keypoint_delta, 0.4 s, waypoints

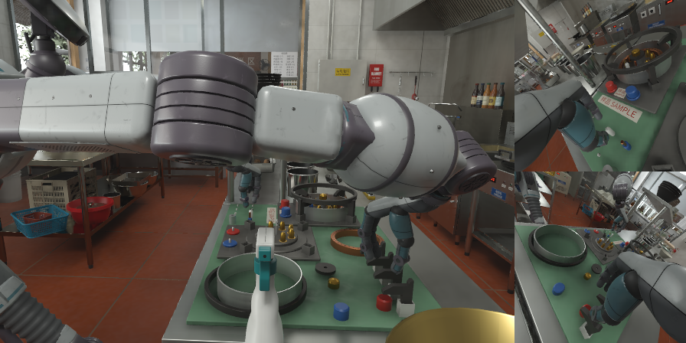R 266 337 686, -1 100 2, -46 -2 89, 45, tips 21 25 154, 30 91 155, 6 91 155. L -22 385 1224, 3 100 3, -53 4 -85, 15, tips 21 -33 153, 23 -83 155, 9 -54 93. Camera 466, 0 22 97, 100 -1 0

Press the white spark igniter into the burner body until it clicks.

R501500500501501496497500504t500499500i500500500m500499500 L501499500t499501500i500501500m500500500
